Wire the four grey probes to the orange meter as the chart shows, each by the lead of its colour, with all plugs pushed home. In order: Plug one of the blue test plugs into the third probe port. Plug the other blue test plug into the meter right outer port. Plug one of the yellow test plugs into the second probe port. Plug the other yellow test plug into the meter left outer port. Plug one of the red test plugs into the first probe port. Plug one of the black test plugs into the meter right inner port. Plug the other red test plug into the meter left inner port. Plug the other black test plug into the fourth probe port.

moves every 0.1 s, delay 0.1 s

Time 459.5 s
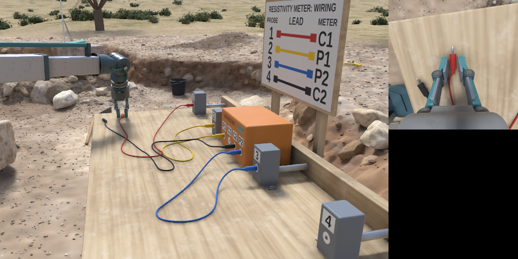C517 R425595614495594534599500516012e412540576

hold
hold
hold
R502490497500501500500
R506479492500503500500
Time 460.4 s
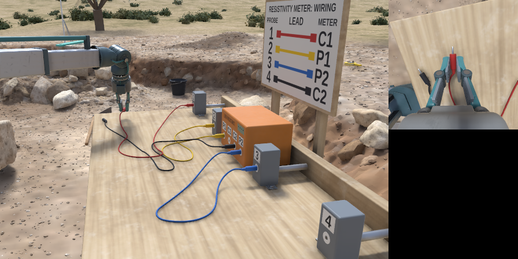C517 R431584607498594535600500505012e415530567

R538487449500520500500
R540494447500520500500
R540498447499520500500
R540500446499521500500
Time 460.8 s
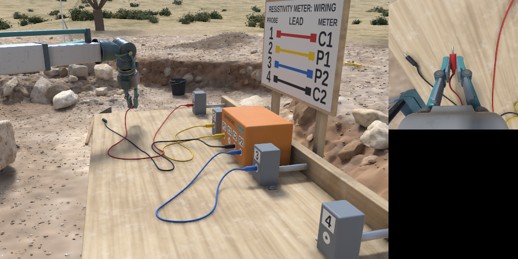C517 R444580590506594534598501480012e423527551

R539501446500521500500
R540501446500521499500
R539501446500520499500
R539501447499520500500
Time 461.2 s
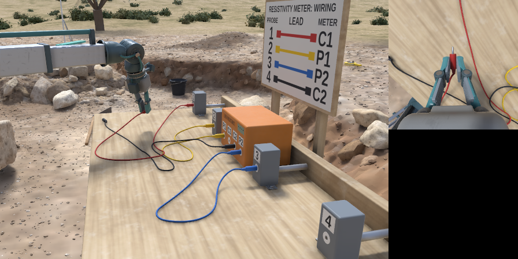C517 R458580571515594532590501456012e431527536

R540501446499520500500
R540501446500520500500
R540501446500520499500
R539501446500521500500
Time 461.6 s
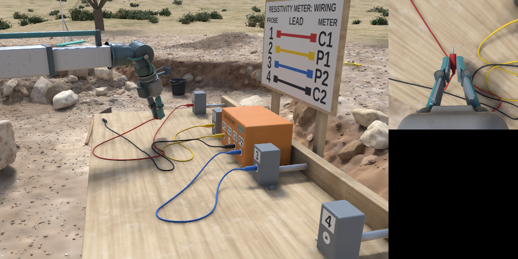C517 R473580552522594527577501436012e440527522

R539501446500521500500
R540501446499521500500
R540501446499520500500
R540501447499520500500
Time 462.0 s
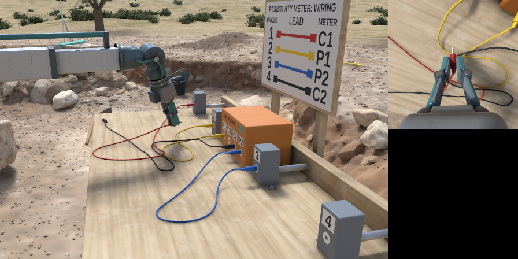C517 R487581533528594520558501419012e450528510

R542503449500520499500
R544506453500520499500
R545510463500519499500
R542514474500516500500
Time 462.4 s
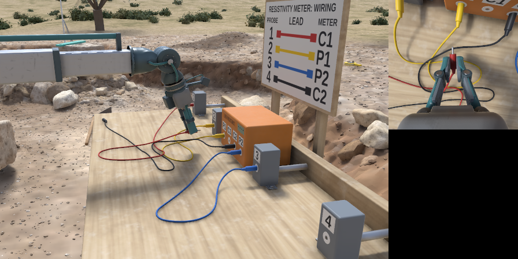C517 R502582516532594513537501407012e462529499

R533514487499511500500
R523511496499507500500
R513506500
hold
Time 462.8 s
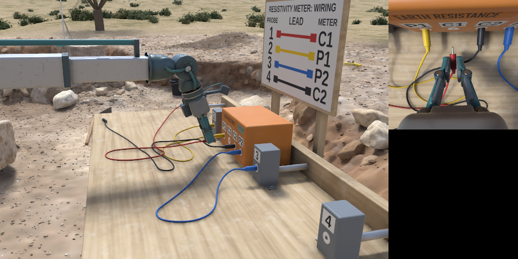C517 R513586512533594508524500403012e471533499

hold
hold
R506500502
R513500504
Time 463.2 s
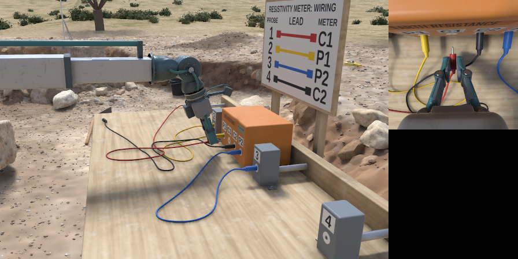C517 R514587512534594508524500403012e471533499

R516500504
R515500504
R512499503
R510499503
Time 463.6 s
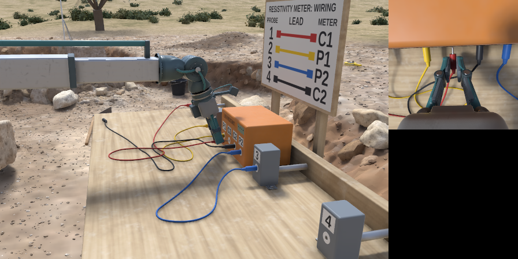C517 R519587513533594508524500403012e477533501

R507500502
hold
R502500501
hold
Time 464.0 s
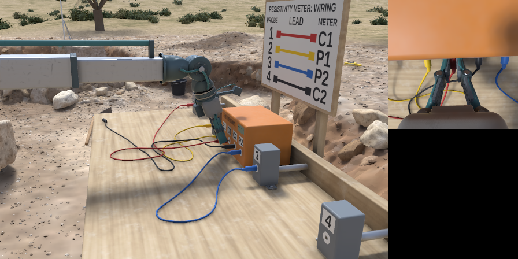C517 R521587513533594508524500403012e478533501

hold
R505500502501500499500
R509500502501500498500
R512501503
R513501503501500497500
R511501503
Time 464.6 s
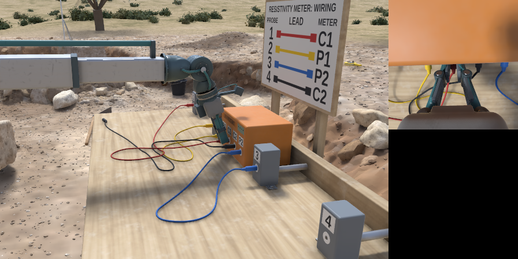C517 R523587514533594508524500403012e480533501

hold
hold
R504500501500500498500
R500500500500500499500
R499500500
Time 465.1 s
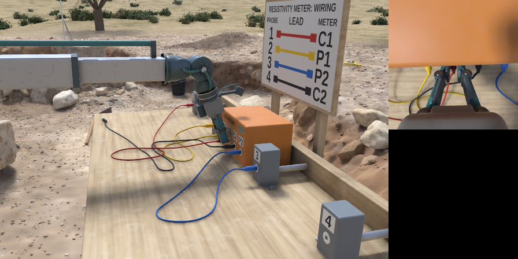C517 R523587514534594508523500403012e480533501

R499500500500500500500
hold
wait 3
R499500500500500500516
hold
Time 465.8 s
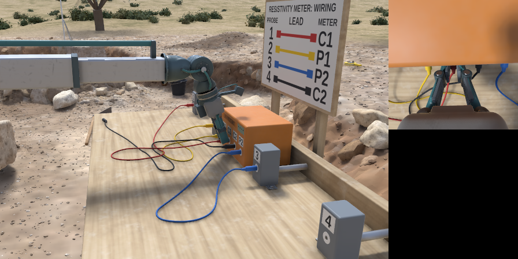C517 R523587514534594508523500403012e480533501

hold
hold
hold
hold
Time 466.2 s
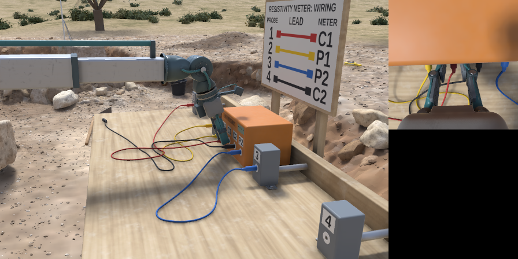C517 R522587514534594508523500403028e479533501

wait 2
R493491500
R484483501500498500500
R471477508500492500500
R461478516500485500500
R455484525500480500500
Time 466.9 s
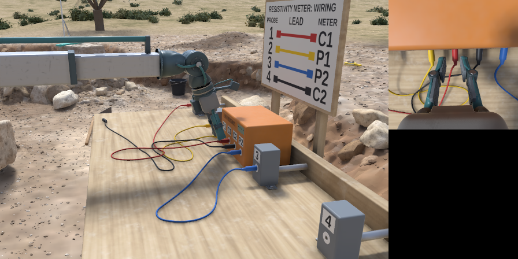C517 R516581515533594510528500404028e472527502

R454489531500478500500
R454494535500477500500
R455498536500476500500
R455500536500476501500
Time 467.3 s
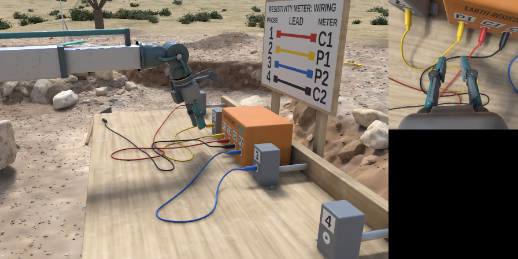C517 R500577526530594518553500415028e458525507

R456500536500477501500
R456500537500477501500
R456500537500477500500
R455500537500477500500
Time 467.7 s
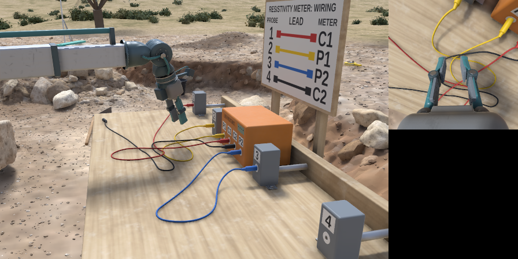C517 R484577538523594525574500433028e447525514

R455500536500477500500
R455500537501477501500
R455500536501477501500
R455500537500477501500
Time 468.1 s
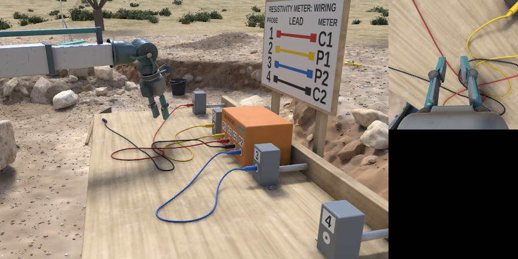C517 R468577551515594531590500457028e436525522

R455500536500477500500
R455500537500477500500
R455500536500476500500
R455500536500476500500
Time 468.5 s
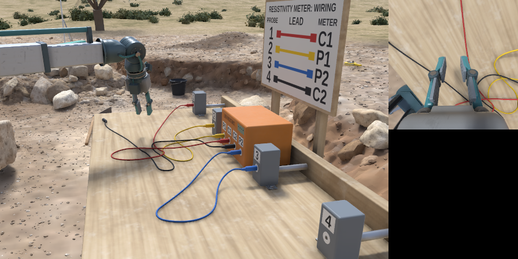C517 R454577562507594533598500480028e429525529

R455500536500477500500
R455501536500477501500
R456502536500477501500
R456505535500477501500
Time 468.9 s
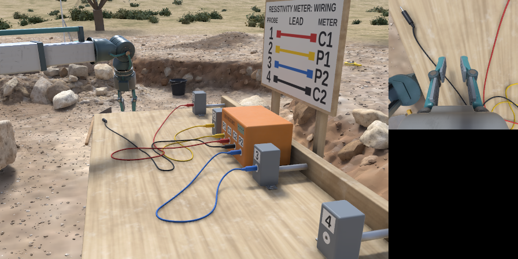C517 R436578576496594534599500512028e418525542

R456508535501477500500
R458511533501478500500
R462513529500480500500
R471512522500485500500
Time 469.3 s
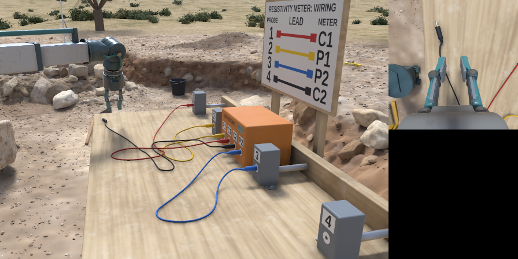C517 R420581588487594532592500538028e409528553

R479511515500491501500
R489507508500496501500
hold
hold
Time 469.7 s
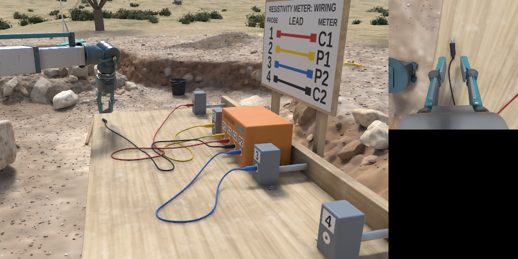C517 R413584593483594530588500548028e406530558

hold
R499508502
R497517505
R496524507
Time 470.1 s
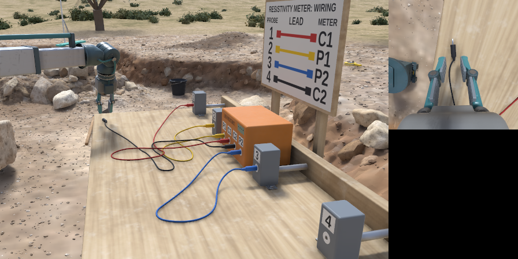C517 R413586594483594530587501548028e406533558

R496525508
R496521506
R497515505
R498509503
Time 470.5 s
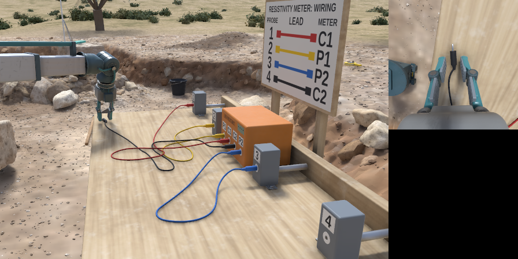C517 R411594596483594530588501548028e404539560

hold
R500502501
hold
R500500500500500500472
hold
